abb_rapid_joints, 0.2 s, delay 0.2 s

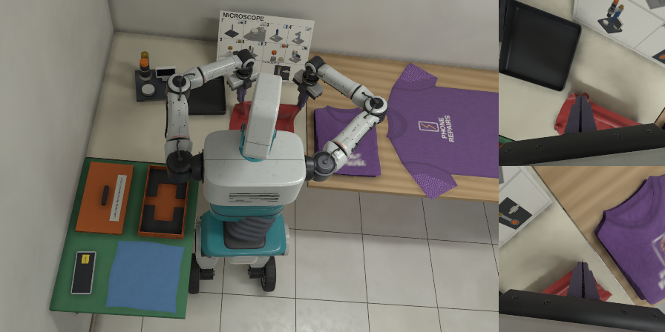R joints 101 49 -105 93 -82 83 -86, 495 -269 103, -1 1 -100, -77 -63 0, 2. L joints 94 6 -96 68 -84 85 -90, 520 -5 104, 0 -2 -100, 48 -88 1, 2. Torso joints 338. Base. Camera -706 199 1789, 47 -12 -88, -5 -99 10
T_ROB_R: MoveAbsJ [100.6,48.7,-104.9,93.1,-82.4,82.6,-86.3], vmax, fine, tool0;
T_ROB_R: g_MoveTo 2.3;
T_ROB_L: MoveAbsJ [93.9,5.9,-96.2,67.9,-83.9,85.3,-90.1], vmax, fine, tool0;
T_ROB_L: g_MoveTo 1.7;
Set_torso [338.4];
Set_base [0.0,0.0,0.0];

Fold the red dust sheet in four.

T_ROB_R: MoveAbsJ [94.2,42.0,-105.5,79.0,-84.2,78.4,-93.3], vmax, fine, tool0;
T_ROB_R: g_MoveTo 2.9;
T_ROB_L: MoveAbsJ [89.1,3.0,-98.4,58.5,-89.1,77.8,-96.0], vmax, fine, tool0;
T_ROB_L: g_MoveTo 2.7;
Set_base [0.2,0.0,0.0];
